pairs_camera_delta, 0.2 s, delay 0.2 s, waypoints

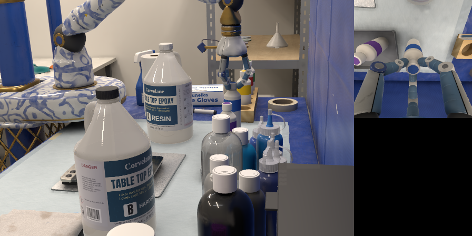R 168 -103 1400, 5 96 29, 67 -24 71, 22, tips 0 -19 145, 17 10 145, -17 9 145. Base. Camera 503, -5 -95 -29

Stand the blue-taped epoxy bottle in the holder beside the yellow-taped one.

position x=+23 y=-46 z=+76 rotation rx=+0.0 ry=+0.0 rz=+0.1 grip=-15 thumb thumb_x=+0 thumb_y=+22 thumb_z=-13 index index_x=-28 index_y=-16 index_z=-20 middle middle_x=+27 middle_y=-16 middle_z=-20 | base forward=+0 left=+0 turn_left=+0.0
